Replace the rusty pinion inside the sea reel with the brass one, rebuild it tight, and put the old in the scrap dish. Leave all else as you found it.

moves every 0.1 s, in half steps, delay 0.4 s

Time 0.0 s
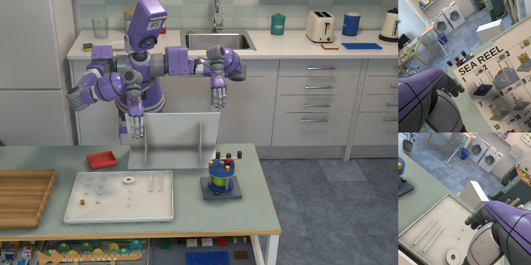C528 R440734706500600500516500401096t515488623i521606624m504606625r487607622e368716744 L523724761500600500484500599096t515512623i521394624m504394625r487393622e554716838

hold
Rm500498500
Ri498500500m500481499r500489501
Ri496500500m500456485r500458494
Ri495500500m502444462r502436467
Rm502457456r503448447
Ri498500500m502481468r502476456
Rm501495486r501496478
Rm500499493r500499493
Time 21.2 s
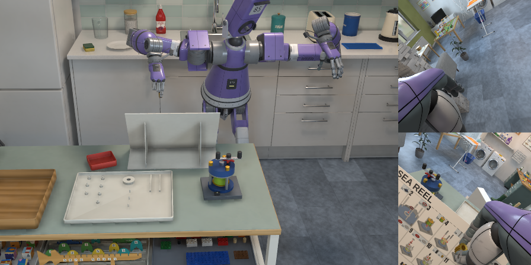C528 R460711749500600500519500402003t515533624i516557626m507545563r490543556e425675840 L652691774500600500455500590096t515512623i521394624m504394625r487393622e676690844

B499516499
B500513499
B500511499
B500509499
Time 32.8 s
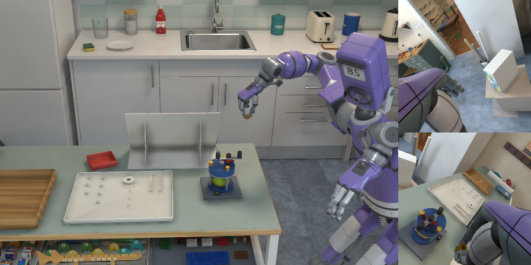C528 R555716704500600500404500473003t515533624i516557626m507545563r490543556e641674751 L605691516500600500583500556096t515512623i521394624m504394625r487393622e678690503

R495602522499534502500e470530503
R495602520502530501500
R495600520502526501500
R496604516500520500500
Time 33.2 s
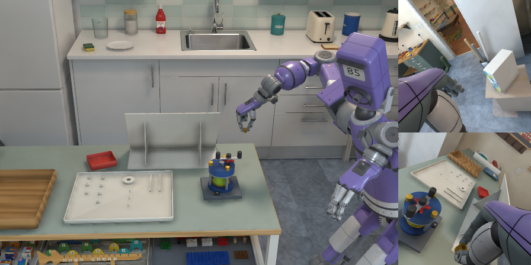C528 R554735709501600500400501496003t515533624i516557626m507545563r490543556e640673750 L605691516500600500583500556096t515512623i521394624m504394625r487393622e678690503

R497602510500514500500
R498602504502508501500
R499594502502504501500
R499576502
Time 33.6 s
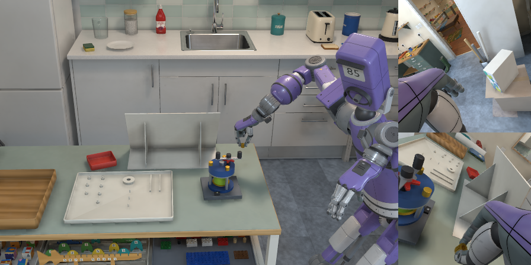C528 R553757713500600500401500517003t515533624i516557626m507545563r490543556e633679751 L605691516500600500583500556096t515512623i521394624m504394625r487393622e678690503

R499554502
R500528500
hold
hold
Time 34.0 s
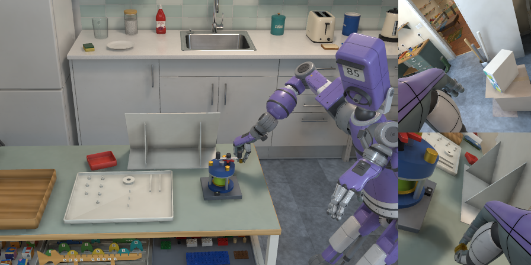C528 R553775714500600500403500524003t515533624i516557626m507545563r490543556e624688750 L605691516500600500583500556096t515512623i521394624m504394625r487393622e678690503

hold
hold
hold
R499498502
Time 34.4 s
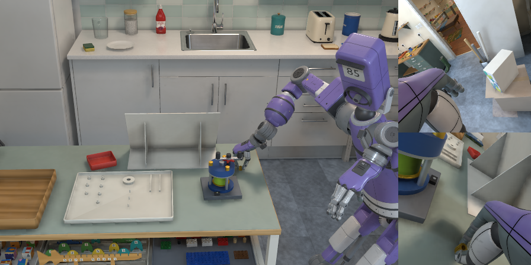C528 R553785714500600500403500524003t515533624i516557626m507545563r490543556e621691750 L605691516500600500583500556096t515512623i521394624m504394625r487393622e678690503

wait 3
R500502500
R500504500
R501508498
R501508498
R500508500
R500500500
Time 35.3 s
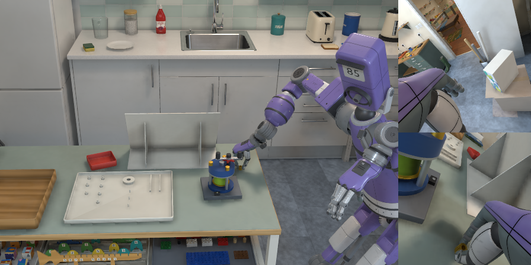C528 R552785715500600500403500524003t515533624i516557626m507545563r490543556e621691750 L605691516500600500583500556096t515512623i521394624m504394625r487393622e678690503

hold
Rt501514495
hold
hold
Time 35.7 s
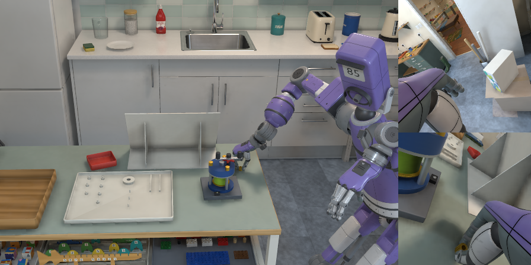C528 R552786714500600500403500524003t515533624i516557626m507545563r490543556e620692749 L605691516500600500583500556096t515512623i521394624m504394625r487393622e678690503

hold
Rt502511497i502490497
Rt501504499i501496499
Rt500499500i500501500
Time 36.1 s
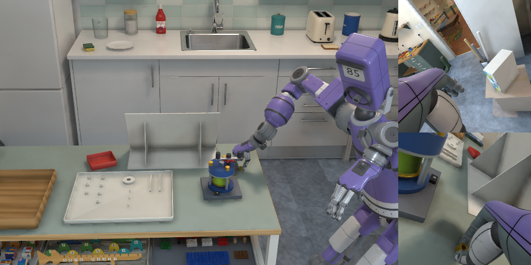C528 R552786714500600500403500524002t515534624i516557626m507545563r490543556e620692749 L605691516500600500583500556096t515512623i521394624m504394625r487393622e678690503

Rt500499500
Rt500498500i499502500
Rt500498500i499502500
Rt500495500i499506499m500500501r500499501
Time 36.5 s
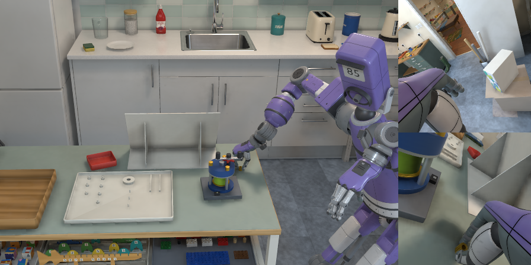C528 R552786714500600500403500524003t515533624i516557626m507545563r490543556e620692749 L605691516500600500583500556096t515512623i521394624m504394625r487393622e678690503

Rt500493500i499509499m500498504r500498505
Rt500495500m500499503r500497506
Rt500498500m500499507r500498507
Ri500501500m500500505r500499506
